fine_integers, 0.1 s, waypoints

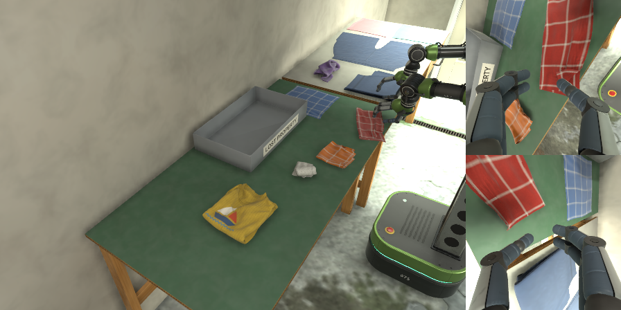R 407 -102 100, 66 18 -73, 75 -7 66, 30, tips 0 -24 145, 12 23 147, -12 23 147. L 337 128 106, 67 -13 -73, -72 -34 -60, 42, tips 0 30 146, 12 -29 147, -12 -29 147. Base. Camera 31 1598 1004, 48 -61 -62, -80 -59 -4
40681,-10177,10020,18531,18542,9009,3018,0,-2430,14506,1151,2290,14667,-1152,2305,14665,33715,12838,10570,-21428,15795,-9445,4215,0,3031,14572,1151,-2880,14665,-1151,-2907,14676,0,0,0

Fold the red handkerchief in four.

40745,-10630,10380,18702,18405,8840,3038,0,-2438,14502,1151,2321,14701,-1151,2368,14692,34696,11724,10584,-23455,14233,-8782,4221,0,3045,14567,1152,-2902,14658,-1152,-2929,14670,-4,32,0
